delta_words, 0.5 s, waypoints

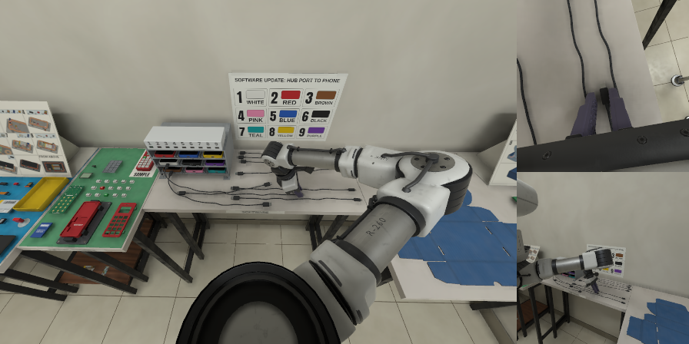R 158 597 423, 49 87 -1, -2 0 -100, 19. Base. Head 0 49. Camera 618, 0 75 66, 100 0 0

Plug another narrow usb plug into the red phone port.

R down 7 away 3 tipaway 0 E499500
